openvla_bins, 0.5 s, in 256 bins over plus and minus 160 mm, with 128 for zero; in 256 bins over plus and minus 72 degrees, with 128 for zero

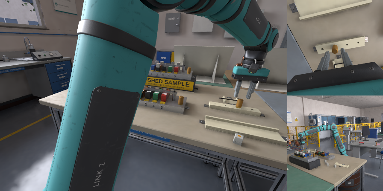R 437 -2 581, -1 92 39, -94 -14 32, 36. Base. Camera 1107, 1 -92 -39

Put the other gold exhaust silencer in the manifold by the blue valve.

129 144 135 128 128 128 83 128 128 128
